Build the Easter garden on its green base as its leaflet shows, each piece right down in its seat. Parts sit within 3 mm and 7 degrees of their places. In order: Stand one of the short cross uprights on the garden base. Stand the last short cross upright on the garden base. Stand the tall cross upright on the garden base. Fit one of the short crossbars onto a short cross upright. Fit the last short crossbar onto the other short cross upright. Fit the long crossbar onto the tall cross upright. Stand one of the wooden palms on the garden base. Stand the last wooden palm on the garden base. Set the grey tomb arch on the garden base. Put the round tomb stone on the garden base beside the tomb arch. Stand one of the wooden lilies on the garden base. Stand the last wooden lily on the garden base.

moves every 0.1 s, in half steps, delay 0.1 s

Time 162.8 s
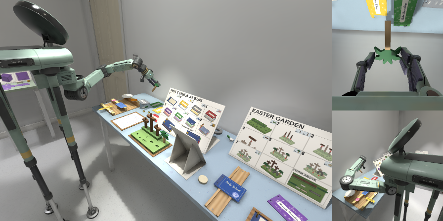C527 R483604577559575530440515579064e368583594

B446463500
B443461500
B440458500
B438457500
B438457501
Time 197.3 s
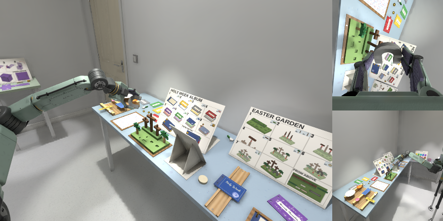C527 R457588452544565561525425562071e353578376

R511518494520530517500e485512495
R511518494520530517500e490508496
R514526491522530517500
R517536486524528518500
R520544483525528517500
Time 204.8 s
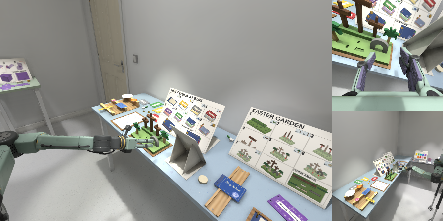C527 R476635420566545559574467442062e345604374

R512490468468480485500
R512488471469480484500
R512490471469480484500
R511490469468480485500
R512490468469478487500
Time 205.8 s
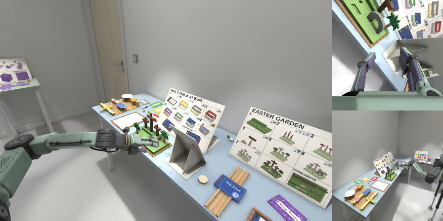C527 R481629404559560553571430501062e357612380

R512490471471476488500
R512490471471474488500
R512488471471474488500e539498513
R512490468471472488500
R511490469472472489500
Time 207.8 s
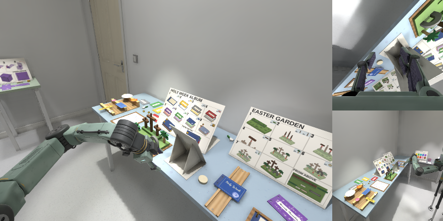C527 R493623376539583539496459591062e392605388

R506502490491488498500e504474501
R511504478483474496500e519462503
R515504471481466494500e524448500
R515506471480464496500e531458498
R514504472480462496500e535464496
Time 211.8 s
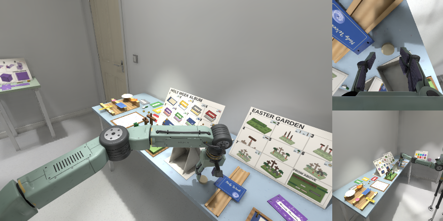C527 R547642376498598521400500491062e458587360

hold
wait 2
R499516502498500499493
R500530503
R499540504
R500536503
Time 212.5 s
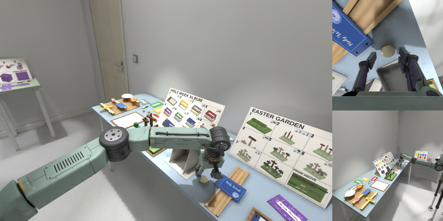C527 R547646377499598520400501492055e458589361

R500534503
R502526501
R500520500
R498514499
hold
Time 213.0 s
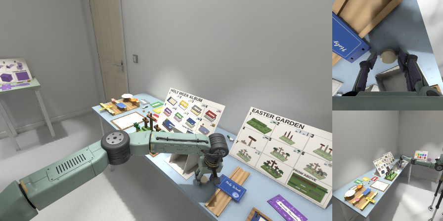C527 R547653377499598520400501492055e458593361

hold
hold
R500500500499500502460
R500500500499500502460
R500500500500500500460
R500500500500500500460
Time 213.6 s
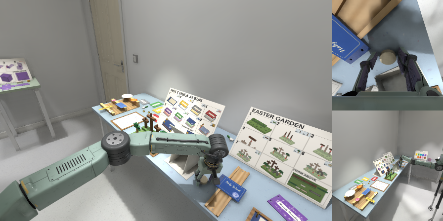C527 R547653377498598520400500492051e458593361

R502500501500500500460
R500500500500500500490
R500500500500500500490
R500500500500500500490
hold
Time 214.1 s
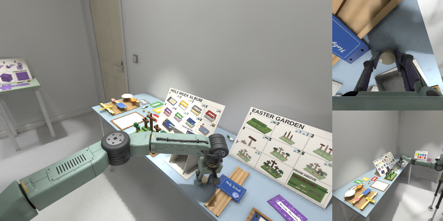C527 R547653377498598520400500492042e458593361

R500500500
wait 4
R500486500
R500470500e500478497
R500446497
R500432494
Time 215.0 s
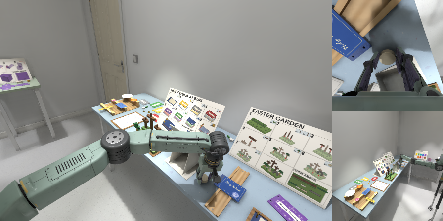C527 R547649377498598520400500492042e458592361

R501428493500504500500
R500438494502512501500
R498460493502522501500
R498480493500532500500e485482511
R497492495500538500500
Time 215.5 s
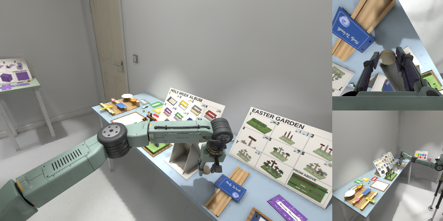C527 R547635375501598521400500506042e456583361

R497496495502540501500
R497498492503540500500
R497500492503540500500
R495498493503540500500
R495498493504542501500
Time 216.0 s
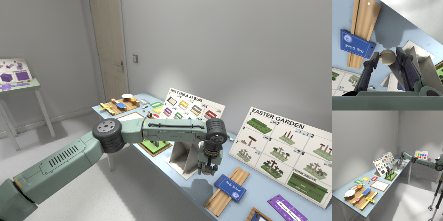C527 R546634373509597521409499541042e451583366

R497498492504540501500e480494514
R497498492504540501500e481492513
R498498493504540501500
R495498493507540501500
R497498495507538501500
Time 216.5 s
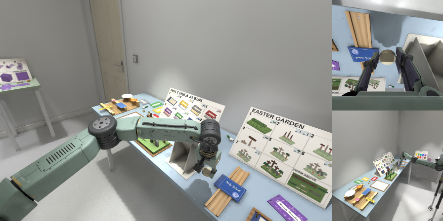C527 R545633372516596522429496571042e446582369

R497496492507540501500
R497498495509540502500
R497498492510540501500e484490510
R497498492510540501500
R495496493510538501500
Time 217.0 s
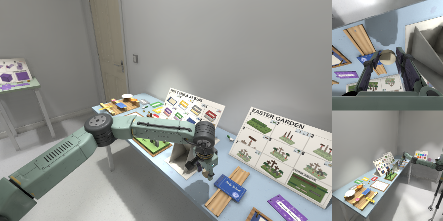C527 R544633370522595523455489589042e443582371

R495498493510538501500
R495500493511540502500
R498498493511538502500
R497498492511538502500e486494507
R497498492511538502500e479492509
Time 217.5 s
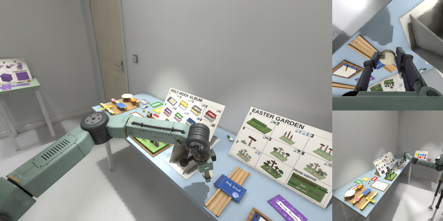C527 R543632368529593523492478597042e438581374

R495498493513540501500
R498498493514538502500
R497498495514536502500
R497498492514538502500
R497498492516538500500
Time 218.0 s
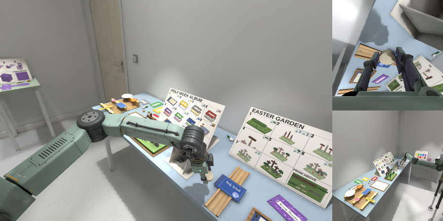C527 R543632366536590523522468592042e434580376

R495498493517536502500e485490505
R495496493517536502500e486488504
R497496492517538502500e486490504
R498498493517538502500
R497498495519536503500
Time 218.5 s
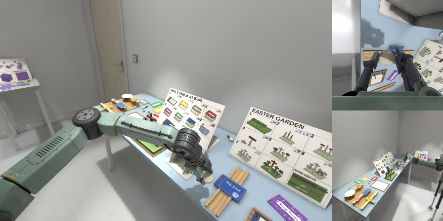C527 R542631364542587524550455574042e430579378

R497498492520536501500
R495496493520534501500
R495498493520536501500
R497498492520536501500e483490504
R497498492520534501500e487490502
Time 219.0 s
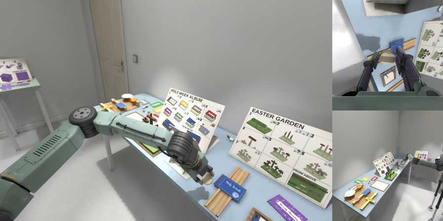C527 R541630362549583524572445542042e426578379

R495496493521534503500e487490502
R495498493521534503500e487490502
R497498492523534501500
R498498493523532501500
R497498495523532501500
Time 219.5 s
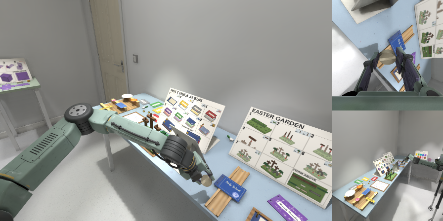C527 R540630360555580525580441510042e423575380

R495498493524532503500
R497496492524532503500
R497496492521530503500
R498498496517524502500e491486498
R498500499513514501500
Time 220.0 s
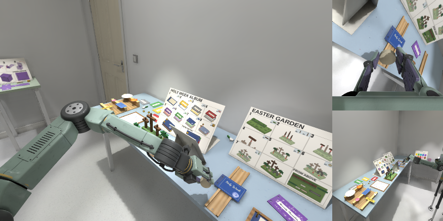C527 R539629358560576525580445476042e420573380

hold
R498500499502502501500
R498500499500502500500
hold
R500500500
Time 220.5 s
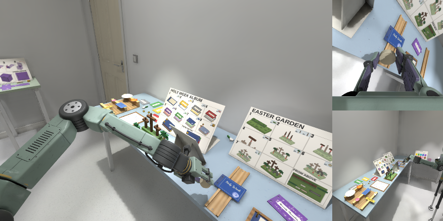C527 R539629358561575525578446470042e419572380

hold
B500502500
B500505500
B500509500
B500514500
B500518500
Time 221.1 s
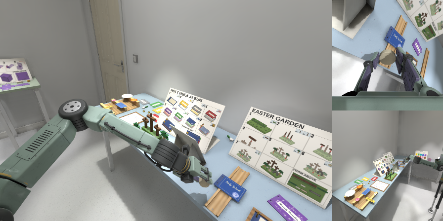C527 R538629360561575525578446470042e418572381

B500521500
B500524500
B501528500
B501531500
B500535500
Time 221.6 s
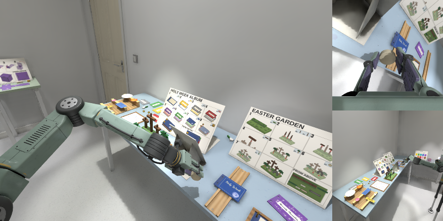C527 R529629369561575525578446470042e409572392

B500537500
B500540500
B500541500
B500543500
B501545500
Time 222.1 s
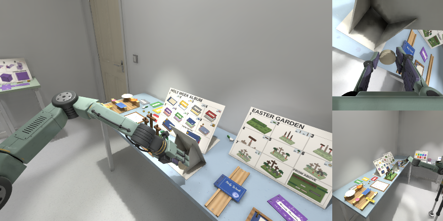C527 R516629384561575525578446470042e395572407

B501546500
B500547500
B500548500
B500548500
B501547500
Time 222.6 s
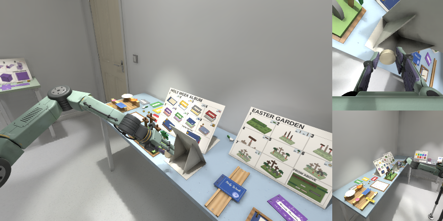C527 R500629402561575525578446470042e379572425

B501546500
B500545500
B500545500
B500542500
B501541500
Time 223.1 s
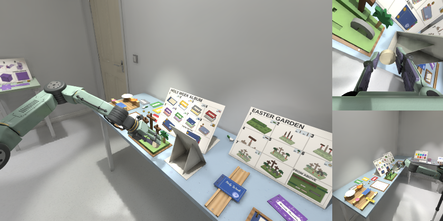C527 R486629418561575525578446470042e367572439

B500538500
B500536500
B500533500
R501500498 B501530500
B500527499
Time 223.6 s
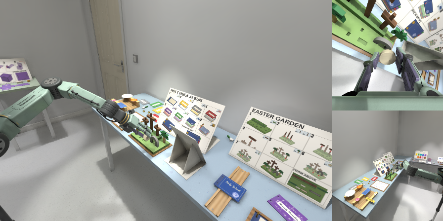C527 R473629432562575525578446470042e354572454

B500523500
B500520500
B500516500
B500512500
B500508500
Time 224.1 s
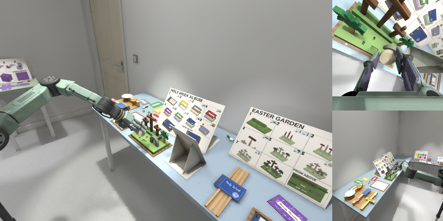C527 R466629441562575525578446470042e346572462

hold
hold
hold
R500500500507502498500
R498502499514504496500
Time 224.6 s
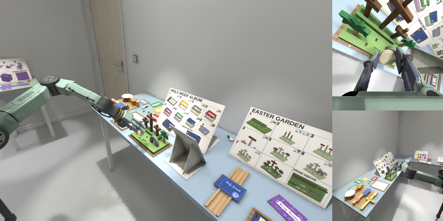C527 R464629442562575525578446469042e345572464

R498504499524506497500e503508503
R498504499532508496500e510518504
R498506499536510495500
R497506497539508494500
R497506497539508494500
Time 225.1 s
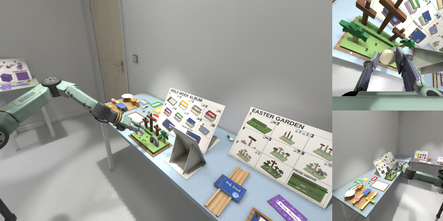C527 R464630442566566537574452453042e347574464

R497506497541508496500
R497506500541506496500e524522497
R497504497539506497500
R497506497541504498500e531516492
R497504497542504497500
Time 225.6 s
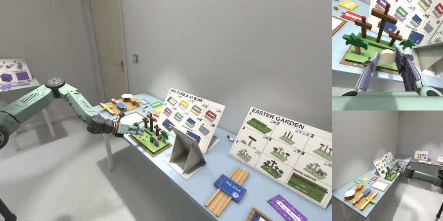C527 R463631441571547552569469435042e352575462

R497508497541502498500
R498508499540502500500
R500514500535500499500
R505522504530500499500
R512536513518498500500
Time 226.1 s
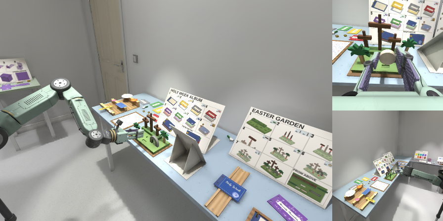C527 R463634441573524564567495426042e363577457

R520544520
R518542516502500501500
R514532512
R506516505
hold
